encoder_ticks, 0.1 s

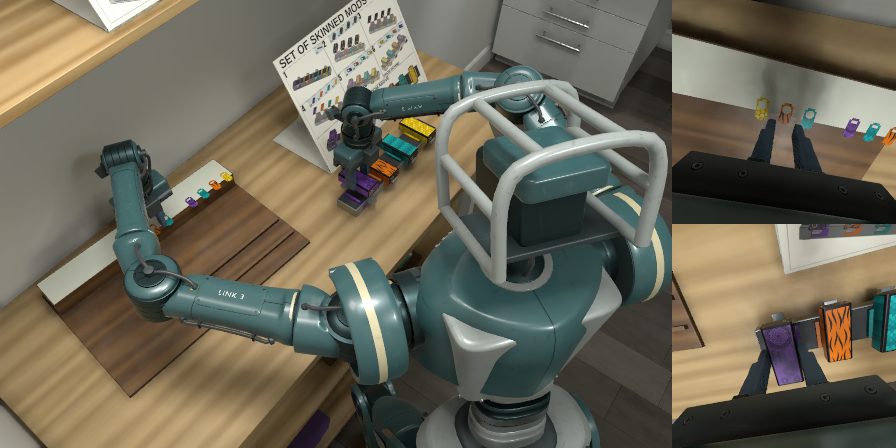R joints 107 -7 -116 65 -61 74 29, 490 77 881, 0 0 -100, 57 -82 0, 37. L joints 93 65 -94 63 -88 89 28, 501 527 879, 1 -1 -100, 49 -87 1, 24. Torso joints 307. Base. Camera -337 350 1876, 58 -15 -80, -29 -96 -3
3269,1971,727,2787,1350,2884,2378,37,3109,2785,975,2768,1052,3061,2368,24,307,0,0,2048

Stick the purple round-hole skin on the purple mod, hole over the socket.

3266,1972,724,2792,1346,2877,2380,0,3109,2785,975,2768,1052,3061,2368,24,308,0,0,2048
